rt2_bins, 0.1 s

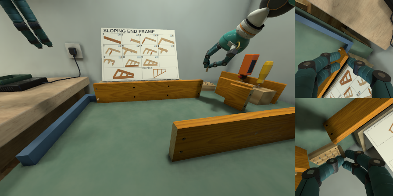R 677 -288 183, 66 19 -73, 22 88 42, 0, tips 0 -8 145, 12 10 147, -12 4 146. L 521 299 265, 35 2 -94, 77 57 30, 12, tips 0 15 146, 12 -15 147, -12 -14 147. Base. Head 0 25. Camera 198 0 232, 91 0 -42, 0 -100 0

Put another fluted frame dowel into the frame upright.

0 121 138 125 118 125 137 255 128 128 128 128 128 128 128 128 128 134 124 140 127 130 141 229 128 128 128 128 128 128 128 128 128 128 128 128 128 128
